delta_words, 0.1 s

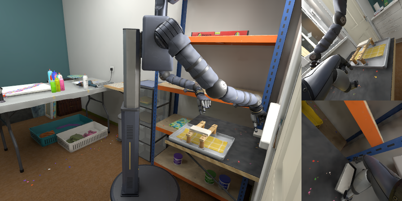R 683 438 939, 23 96 -16, 63 -2 78, 96, tips 13 -17 121, 22 110 122, 4 113 124, -10 43 56, -22 42 50. L 365 392 1045, 4 90 -43, -8 44 90, 21, tips 15 -22 124, 15 -72 125, 7 -43 74, -10 -40 66, -21 -39 60. Base. Camera 482, 1 29 96, 100 -4 0

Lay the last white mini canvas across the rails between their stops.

R right 1 down 8 near 1 ccw 1t500499500i500501500r500500500l500500500 L right 0 close 1t500500500i500500500m500500500r500500500l500500500 B500500500
